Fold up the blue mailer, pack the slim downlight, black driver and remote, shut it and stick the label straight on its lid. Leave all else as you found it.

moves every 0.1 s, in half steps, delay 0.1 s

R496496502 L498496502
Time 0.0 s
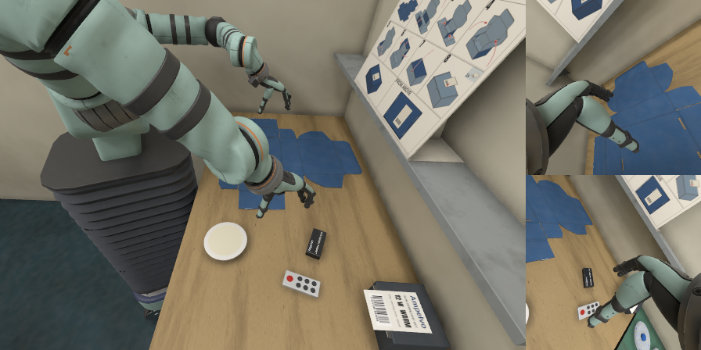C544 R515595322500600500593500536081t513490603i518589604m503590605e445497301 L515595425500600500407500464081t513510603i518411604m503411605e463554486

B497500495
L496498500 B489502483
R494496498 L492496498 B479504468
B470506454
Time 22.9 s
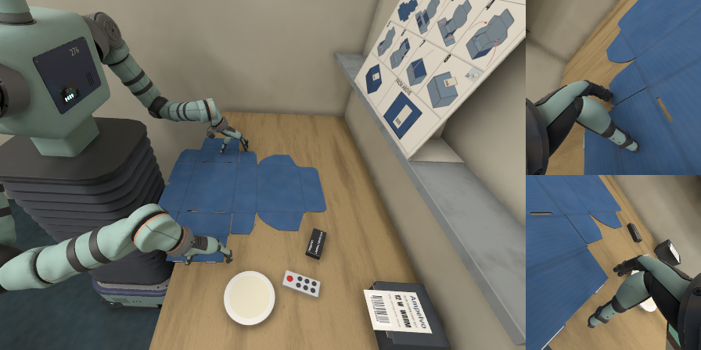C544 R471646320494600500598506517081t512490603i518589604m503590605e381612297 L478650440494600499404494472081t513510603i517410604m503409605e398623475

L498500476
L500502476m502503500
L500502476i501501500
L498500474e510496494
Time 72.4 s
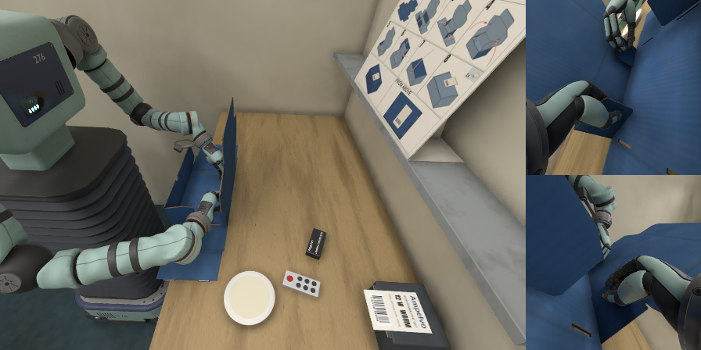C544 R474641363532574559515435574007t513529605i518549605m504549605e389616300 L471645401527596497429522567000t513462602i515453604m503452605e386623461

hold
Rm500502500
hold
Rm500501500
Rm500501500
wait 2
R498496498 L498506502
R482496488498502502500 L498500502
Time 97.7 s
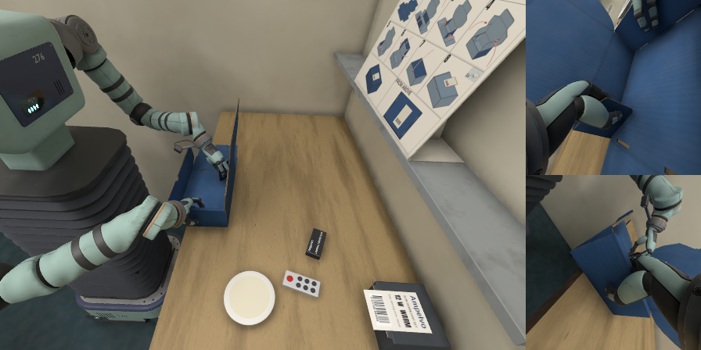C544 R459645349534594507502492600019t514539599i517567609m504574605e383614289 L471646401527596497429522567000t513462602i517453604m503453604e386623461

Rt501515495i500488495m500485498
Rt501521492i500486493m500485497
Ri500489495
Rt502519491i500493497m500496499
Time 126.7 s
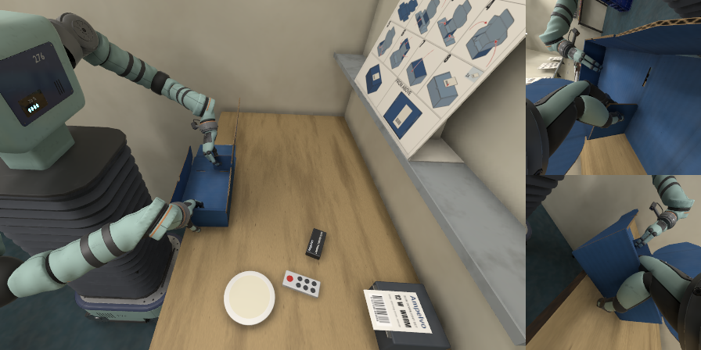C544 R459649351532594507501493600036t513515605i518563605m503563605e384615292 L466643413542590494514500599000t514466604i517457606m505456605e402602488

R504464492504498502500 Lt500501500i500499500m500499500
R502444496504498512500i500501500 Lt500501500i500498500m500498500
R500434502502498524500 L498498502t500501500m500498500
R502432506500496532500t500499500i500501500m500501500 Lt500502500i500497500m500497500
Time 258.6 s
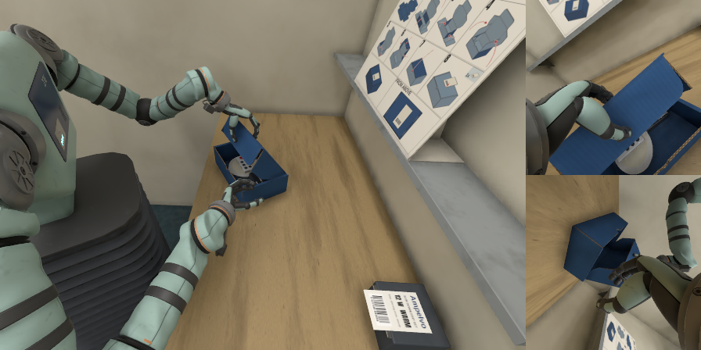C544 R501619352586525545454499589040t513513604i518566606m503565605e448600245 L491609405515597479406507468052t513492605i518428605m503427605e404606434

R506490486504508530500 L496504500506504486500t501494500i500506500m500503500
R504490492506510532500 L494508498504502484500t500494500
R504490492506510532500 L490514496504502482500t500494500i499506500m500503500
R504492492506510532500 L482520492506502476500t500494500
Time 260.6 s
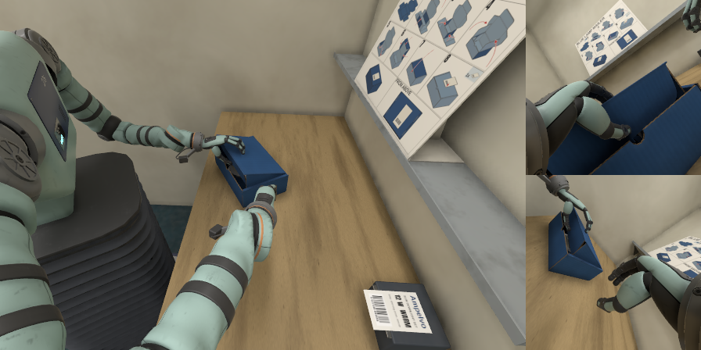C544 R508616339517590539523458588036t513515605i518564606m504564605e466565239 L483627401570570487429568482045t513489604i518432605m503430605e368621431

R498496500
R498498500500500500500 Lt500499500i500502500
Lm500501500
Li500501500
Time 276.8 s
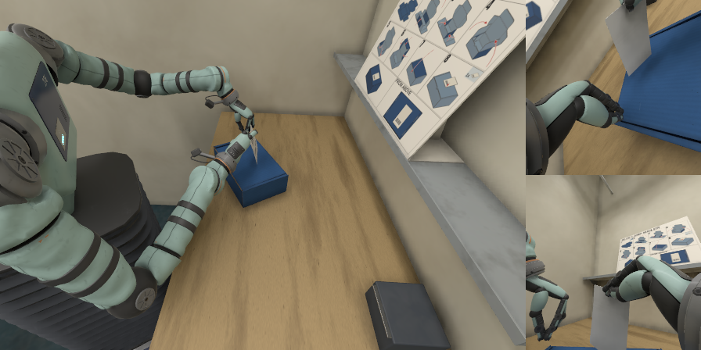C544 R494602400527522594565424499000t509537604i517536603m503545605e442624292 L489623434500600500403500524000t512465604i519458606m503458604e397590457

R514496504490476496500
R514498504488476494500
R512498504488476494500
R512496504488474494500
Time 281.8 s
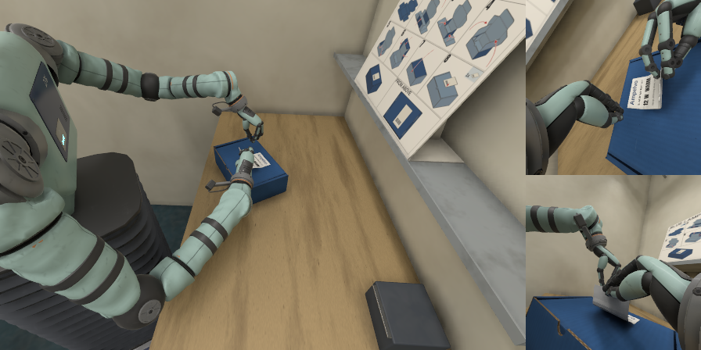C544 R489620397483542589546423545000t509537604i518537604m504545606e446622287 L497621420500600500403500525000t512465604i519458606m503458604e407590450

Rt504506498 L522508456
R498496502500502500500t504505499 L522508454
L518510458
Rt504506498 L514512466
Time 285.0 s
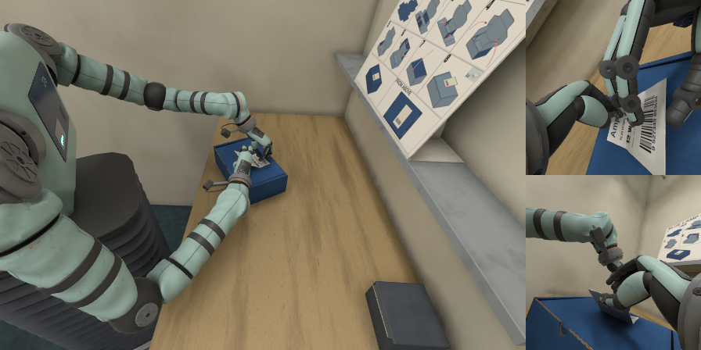C544 R488619395485542589547423544020t514522604i517554605m504554605e446622285 L505631405500600500403500525000t510459601i516463603m502459603e414593438

R496478464494498500500t499498500i500504500m500504500 Lt504488494i500507496m501503499
R502474456492496500500 Lt502496498i502501500m501501501
R510472448492494500500t499497500i500505500m500505500 Lt501504501i503496502m500498503
R514470442490494502500 Li504496502
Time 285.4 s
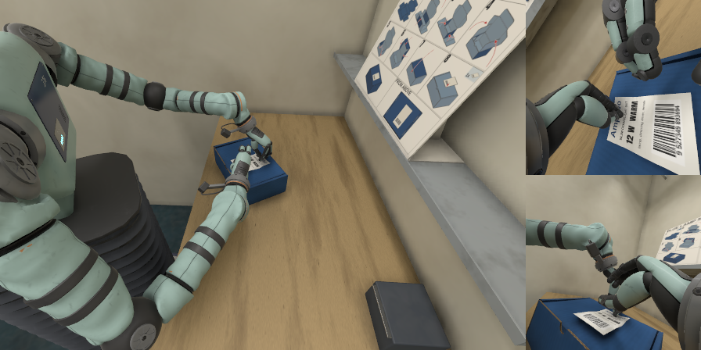C544 R488615387484546587546425548026t513520604i518558605m504558605e451617274 L505631405500600500403500525000t509460601i516463603m502459603e414593438

R520466436490494502500t500495500i500505500m500505500 Lt500503500
R526464434490492500500t500496500m500504500e528446440 Lm499497502
R526462432490492500500t500495500i500504500m500504500
R528462432488492502500t500496500i500504500m500504500
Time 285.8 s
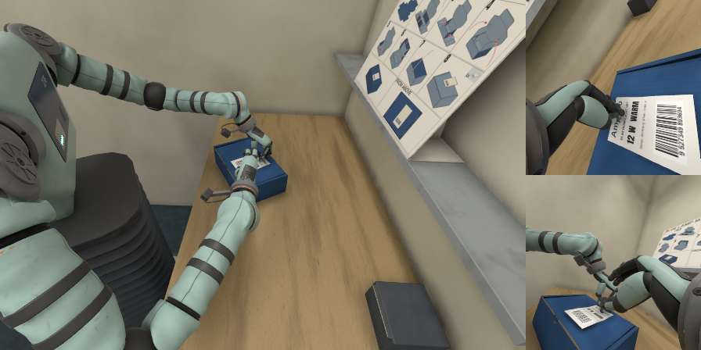C544 R492608372479552583544430556036t513515604i518563605m504564605e457606260 L505631405500600500403500525000t510462601i519462604m502460604e414593439

R520470448490494502500
R508486478t500498500 Li502496501
hold
Lt500502500m499496502
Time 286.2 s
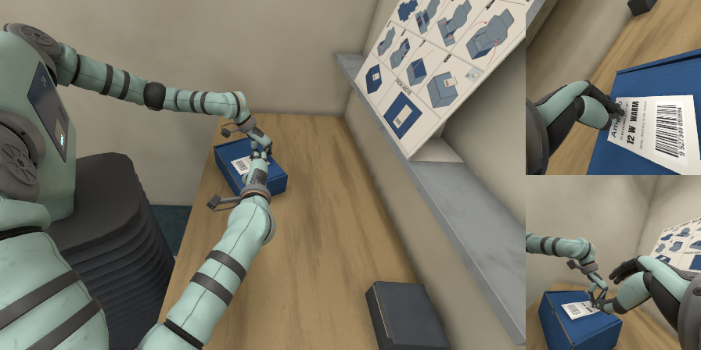C544 R496603361476557578543434562043t513512604i518567605m503567605e460597251 L505631405500600500403500525000t510463601i519462604m502460604e414593439

Lm499496503
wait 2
R500498502 Li502495502
hold
R498498502
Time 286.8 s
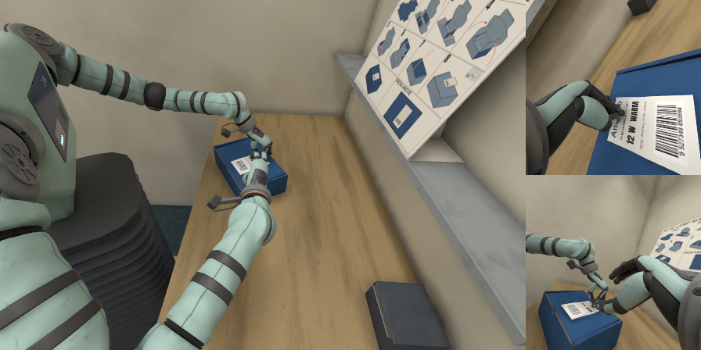C544 R496603361476557578543434562044t513511604i518567605m503567605e460597252 L505631405500600500403500525000t510463601i519463604m502460604e414593438

hold
hold
L492494500
L488480498
L476478490t500501500
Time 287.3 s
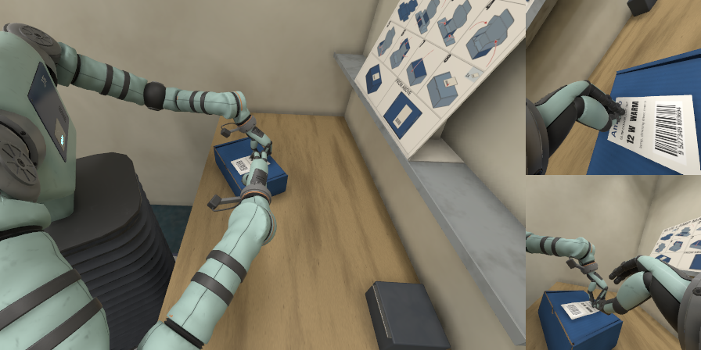C544 R496603361476557578543434562044t513511604i518567605m503567605e460597252 L504630405500600500403500525000t511463601i521459605m502458605e414593439

L462486482t502491497i499506498m500503498
L460498482t503482492i496513494m501507496
L468508486t504479490i496514493m502508495
L484516494t503486494i499511495m502506497
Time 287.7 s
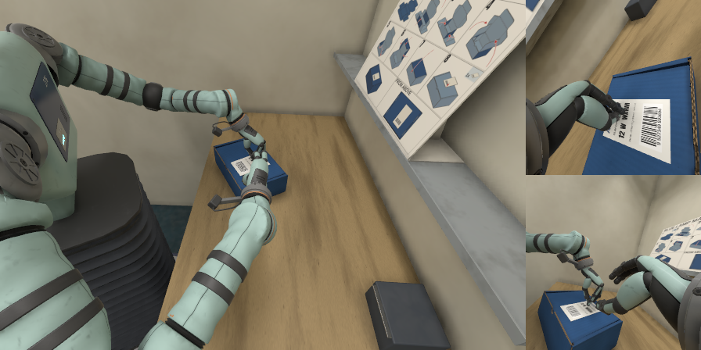C544 R496603361476557578543434562044t513511604i518567605m503567605e460597251 L498628402500600500403500525000t511459599i519461605m501458605e411595441

L494518498t503494497i504504498m502504498
L494498498t503502500i505499500m502502499
L488480496t502505501i506496502m501501500
L474476488m501501500
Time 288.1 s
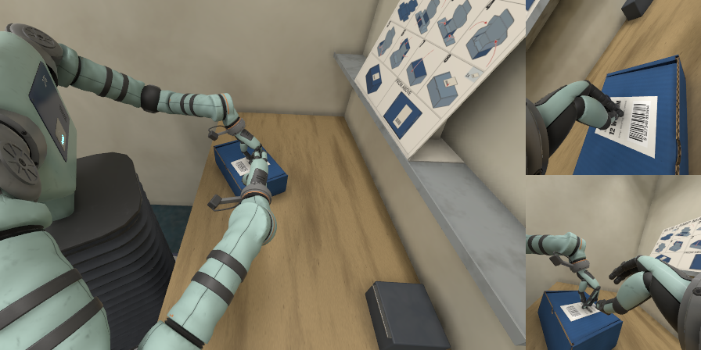C544 R497603361476557578543434562044t513511604i518567605m503567605e460597252 L496630401500600500403500525000t510459599i519462604m502456605e409597441

L460486482
L462498482
L472508488t500498499i499503499m500502499
L486518494t501488495i497510496m501505497
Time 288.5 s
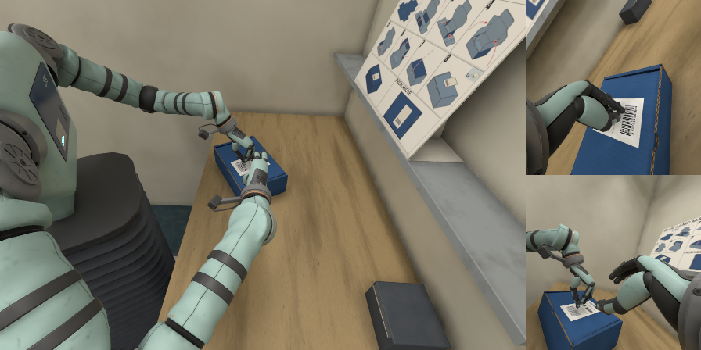C544 R496603361476557578543434562044t513511604i518567605m503567605e460597252 L489628397500600500403500525000t511462600i521458606m503457606e406598443

L494518498t502480490i497515493m501508495
L498486500t501488495i497508497m501506497
L498456502t500498499i500501500m501503499
L498464502t500506502i503496502m502501500
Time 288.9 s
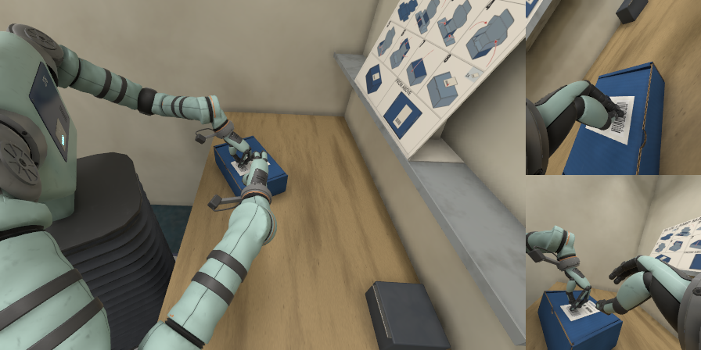C544 R497603361476557578543434562044t513511604i518567605m503567605e460597252 L488629396500600500403500525000t510458599i517463604m502457605e405599443

L496486500
Lt498504501
hold
L496496506
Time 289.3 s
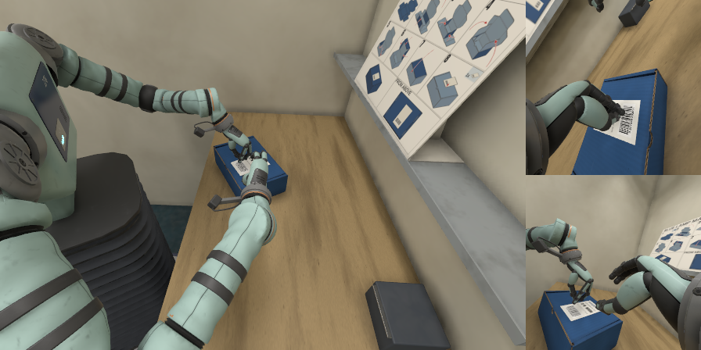C544 R497603361476557578543434562044t513511604i518567605m503567605e460597252 L488625396500600500403500525000t511461600i520461604m503457606e406598443

L480482532500498500500t499505501i501495501m500499499
L460470558500496500500t499508501i501492502m500497499
L452464570500496500500t499516501i502485503m500490500
L450464574500496500500t499509501i501492502m500495500
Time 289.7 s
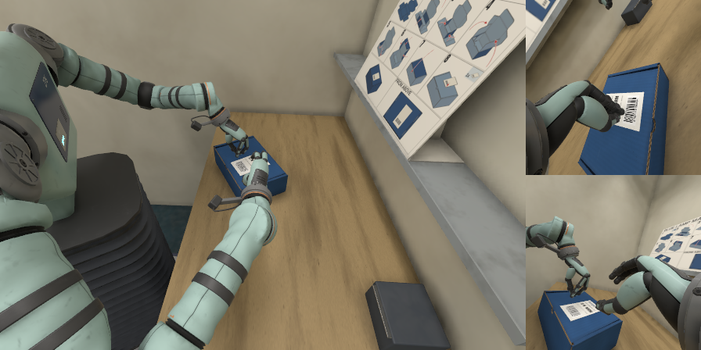C544 R497603361476557578543434562044t513511604i518567605m503567605e460597252 L484622403500600500403500523000t510464600i520460605m503456605e401596449

L452464572500496500500t500509501i501487502m500492500
L454466572500494500500t501502502i500492501m500497500e448480542
L454464572500494502500t502507502i499488500m500492501e446478540
L456466566500496502500t502510501i500486499m500489500
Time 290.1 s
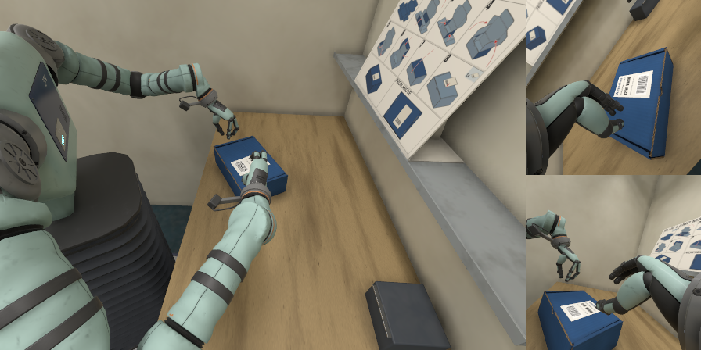C544 R496603361476557578543434562044t513511604i518567605m503567605e460597252 L474614419501600500402501520015t509476602i520450607m503447605e389592460

L472478542i499489499m500491500
Lt501505501i499493499
Li499498499
hold
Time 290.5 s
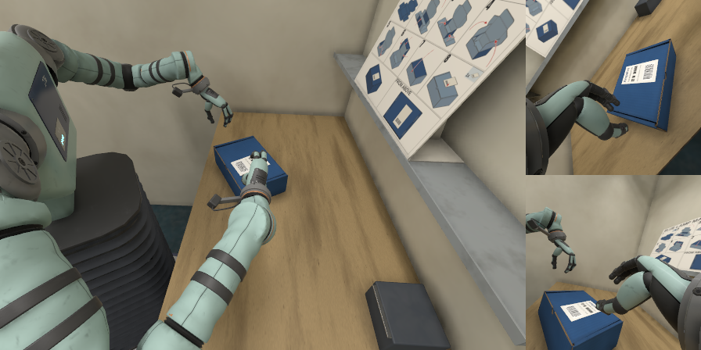C544 R496603362476557578543434562044t513511604i518567605m503567605e460597252 L468610428500600500402500518035t511485603i519437607m503437605e382588465

L500498496t501496501i499505499m500503500
L514506484500502500500t501496500i499506499m500501500
L528514472500504500500t502489498i499510498m500503499
L536518468500504500500t501496500i500505500m500504500
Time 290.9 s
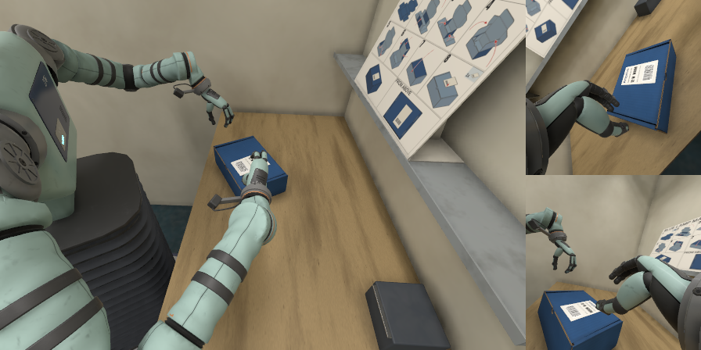C544 R496603361476557578543434562044t513511604i518567605m503567605e460597252 L469611427500600500402500519031t512483605i518441606m503439605e384589464

L538518466500504498500t500497500i500504500m500504500
L536518464500506498500t500499501i500503501m500504501
L534518464t500497500i500504500m500505500
L534518466500504500500t500496500i500505500m500505500
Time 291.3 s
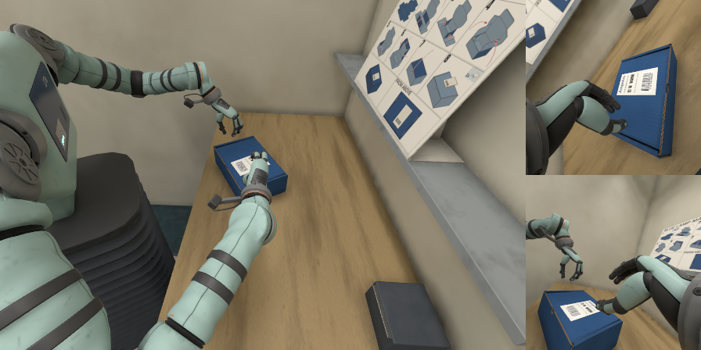C544 R497603361476557578543434562044t513511604i518567605m503567605e460597252 L478616419500600500403500523020t513478604i518447605m503443605e393592458

L534518466t500496500i500506500m500505500
L534518464500502498500t500496500i500505500m500505500
L532518462t500496500i500506500m500505500
L530518462t500496500i500505500m500505500
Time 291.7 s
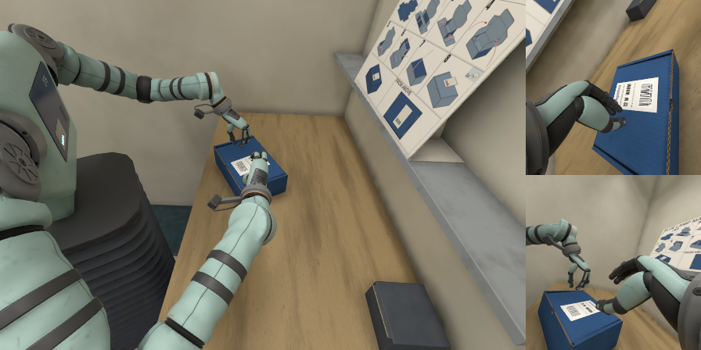C544 R497603361476557578543434562044t513511604i518567605m503567605e460597252 L486621411499600500403499525010t513473604i518453606m503449605e401594451

L528518464t500496500m500505500
L524518472t500496500m500505500
L518518478t500496500m500505499
L508518486t500496500m500504500
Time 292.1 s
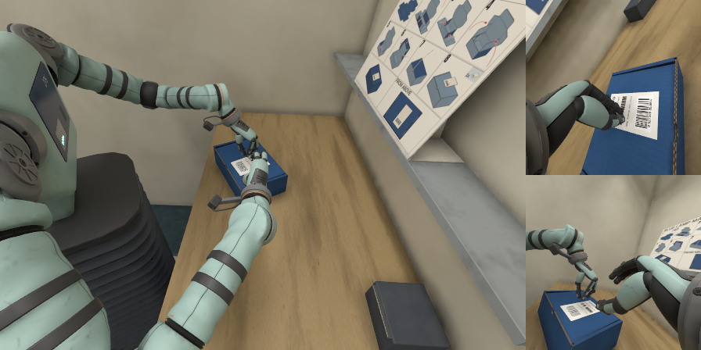C544 R497603361476557578543434562044t513511604i518567605m503567605e460597252 L493625403500600500403500525000t513469604i518457606m503455606e407595444

L502520492t500495500m500502500
L500520494t500495498i500505498m500502499
L500518496t501486495i499510496m501505498
L500510498t501494498i499505498m500502499
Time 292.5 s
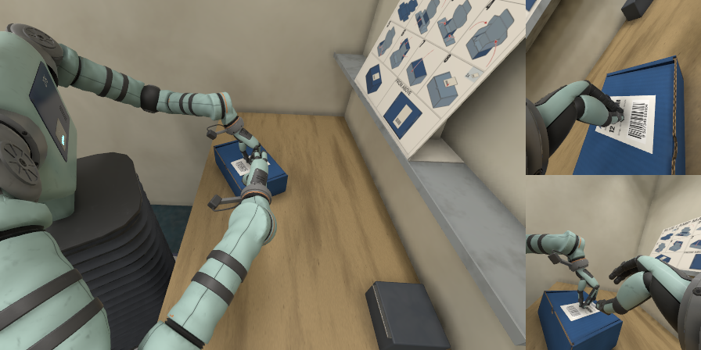C544 R497603361476557578543434562044t513511604i518567605m503567605e460597252 L495631401500600500403500525000t513466605i518457606m503458605e408597441

L498508500t502485494i499509496m500504498
Lt504477489i498515493m500506496
Lt504474487i498517492m501507496
L500504500t504476487
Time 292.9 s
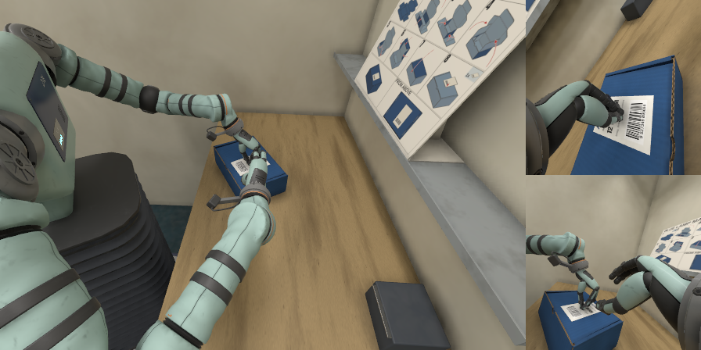C544 R496603361476557578543434562044t513511604i518567605m503567605e460597252 L495631400500600500403500525000t512464604i519460605m503460604e408597441

L498492500t504485493i498510495m501504498
L494480500t505481491i498512494m500506497
L482476494t504484493i498510495m500505497
L470482486t503486493i497509495
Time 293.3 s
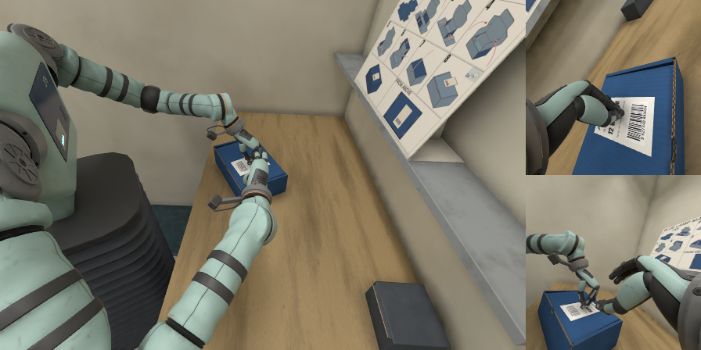C544 R497603361476557578543434562044t513511604i518567605m503567605e460597252 L495630400500600500403500525000t512460603i519462604m504460604e409597441

L464490482t503489495i498507497m500504498e484514500
L464496484t503488495
L476504490t503487494i497509496m500505497
L488514496t503488495i497508496
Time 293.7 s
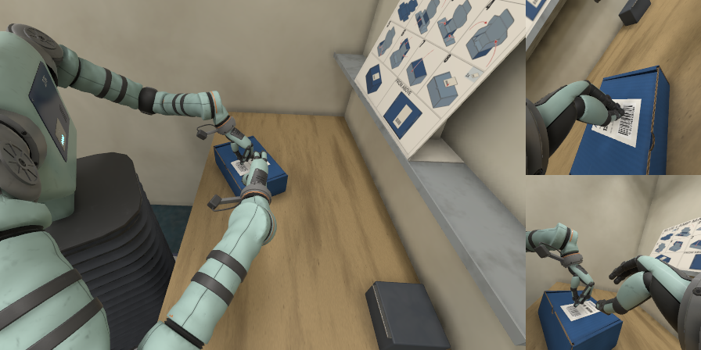C544 R496603361476557578543434562044t513511604i518567605m503567605e460597252 L488627397500600500403500525000t512460603i519461604m504459605e405599442

L494518498t503492496i498506497m500503498
L496518500t502494497i500504498m500502499
L496510502t502499499i502500500m499501500
L496504502t501502500i502498501m499499501
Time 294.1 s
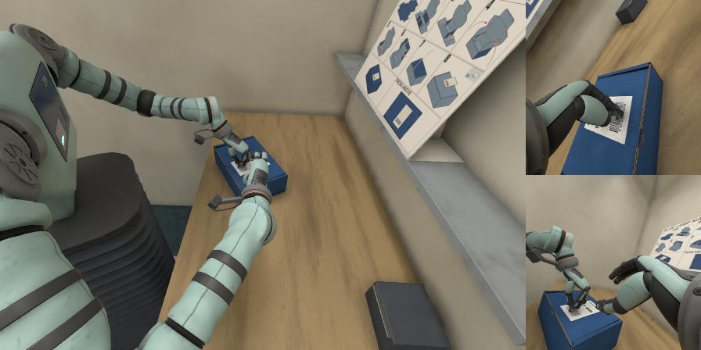C544 R497603361476557578543434562044t513511604i518567605m503567605e460597252 L487631396500600500403500525000t511460602i518462604m503459604e403601441

Lt500503500
hold
L498500504
L496482504t500504501i501496502m499496502
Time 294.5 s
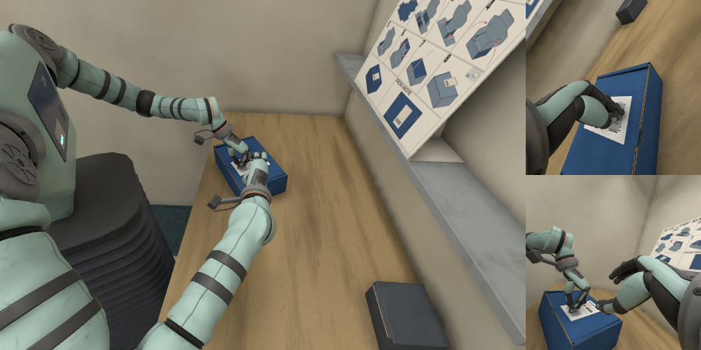C544 R496603361476557578543434562044t513511604i518567605m503567605e460597252 L487631396500600500403500525000t511462602i519461605m503459604e403601441

L492460510t500509501i501490502m499491502
L482452528500498500500t499513502i501487502m500490502
L468456548500496500500t500505501i501493501m500496500
L458458564500496500500t501506501i500491500m501495500
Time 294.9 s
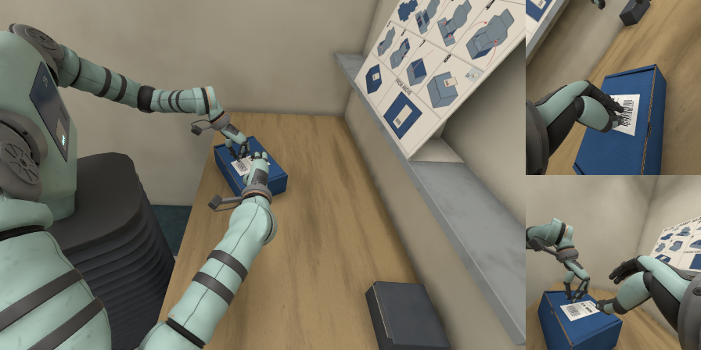C544 R497603361476557578543434562044t513511604i518567605m503567605e460597252 L485624400500600500403500524007t510471603i520454607m502450607e403599445

L454460574500496500500t501501500i500496499m501499499
L454462576500496500500t501506501i499492499m501493500
L454464576500496502500t501501500i499497499m501499499
L452464576500494502500t501506501i499493500m500494500e446474544
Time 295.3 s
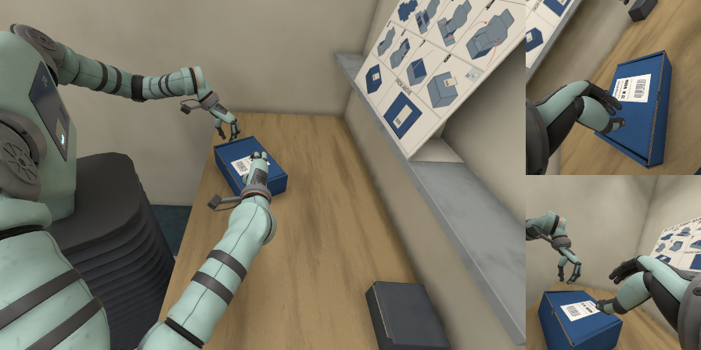C544 R496603361476557578543434562044t513511604i518567605m503567605e460597252 L475616416501600500402501521016t511475604i519447606m503446606e393594456

L456464572t501510500i499490500m500491500e448476536
L472478544i499491500m500491500
Lt501506500
L498498502
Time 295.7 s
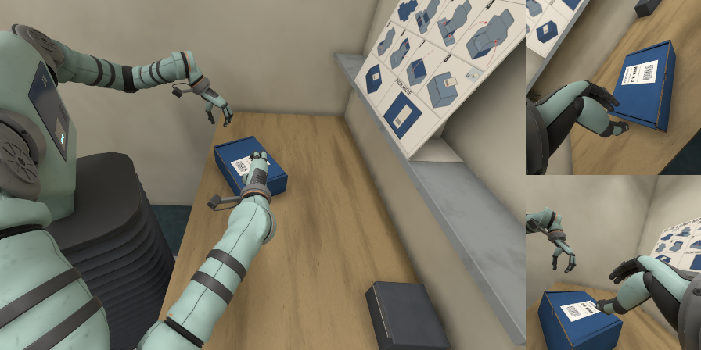C544 R496603361476557578543434562044t513511604i518567605m503567605e460597252 L468610428501600500402501519033t512484604i518438606m503438606e382590464

hold
hold
hold
hold
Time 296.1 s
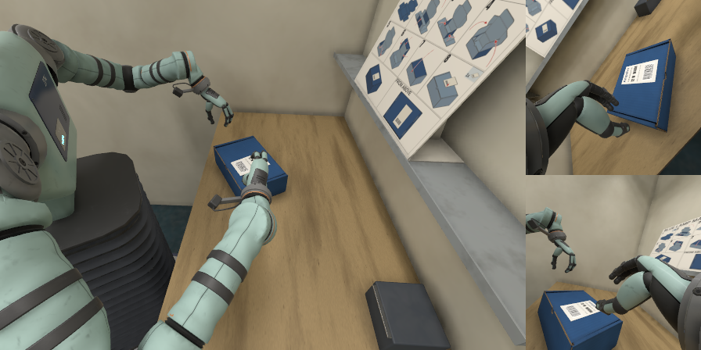C544 R497603361476557578543434562044t513511604i518567605m503567605e460597252 L468610428500600500402500519036t513485604i518437606m503437605e382589464

hold
hold
hold
hold
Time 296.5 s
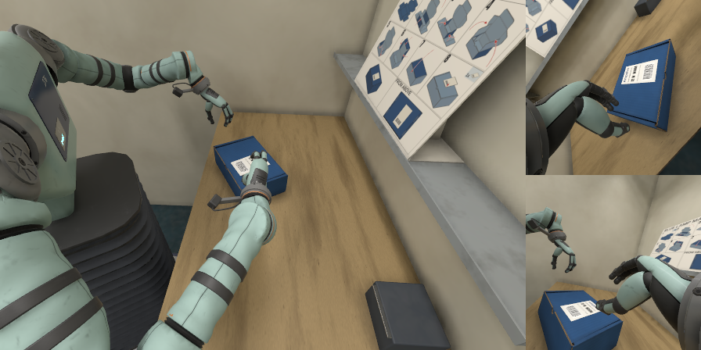C544 R496603361476557578543434562044t513511604i518567605m503567605e460597252 L468610428500600500402500519036t513485604i518437606m503437605e382589464

hold
hold
hold
hold
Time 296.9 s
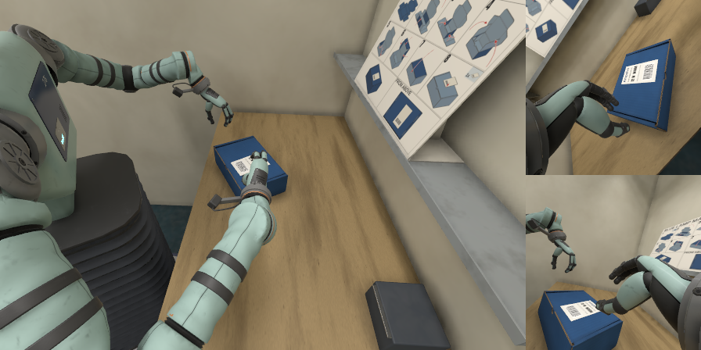C544 R496603361476557578543434562044t513511604i518567605m503567605e460597252 L468610428500600500402500519036t513485604i518437606m503437605e382589464

done
